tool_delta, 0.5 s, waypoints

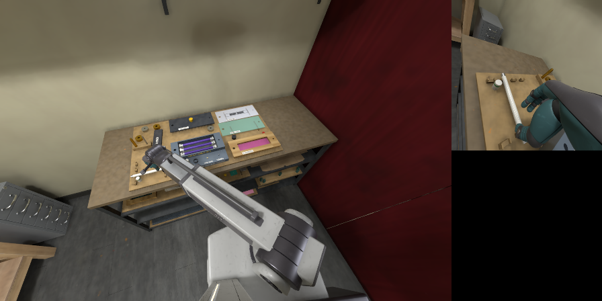R -402 736 437, 1 100 0, -83 1 56, 32, tips 15 24 122, 24 70 123, 6 71 123, -8 32 78, -18 32 70. Base. Camera 1658, 0 80 60, 100 0 0

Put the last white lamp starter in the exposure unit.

R591564519499501434500t500499500i500500500m500500500r500500500l500500500 B500500500
